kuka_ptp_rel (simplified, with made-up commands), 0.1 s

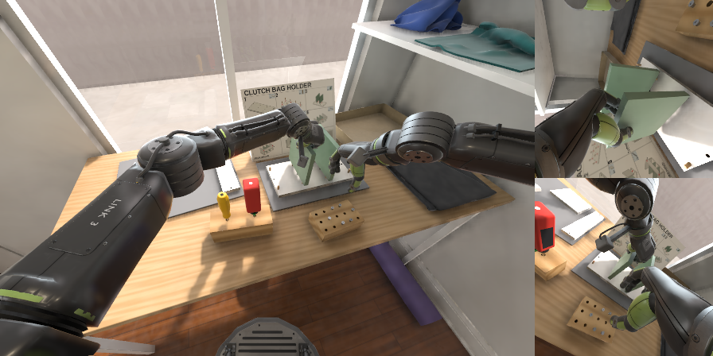R joints 107 63 -105 124 69 -59 49, 457 -201 224, -1 0 -100, 94 34 0, 56, tips 15 11 125, 23 82 125, 6 82 125, -10 40 66, -21 39 59. L joints 85 -6 -91 48 66 -43 -26, 660 -129 171, 55 20 -81, -24 97 8, 11, tips 14 -32 124, 24 -59 125, 6 -57 125, -10 -43 56, -22 -42 51. Torso joints 441. Base. Head 0 47. Camera 104 -3 609, 68 0 -74, 0 -100 0

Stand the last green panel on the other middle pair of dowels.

R: GRIP(56.5)
L: PTP_REL {A1 -0.07, A2 0.00, A3 -0.03, A4 0.02, A5 -0.08, A6 0.05, A7 0.07}
L: GRIP(0.0)
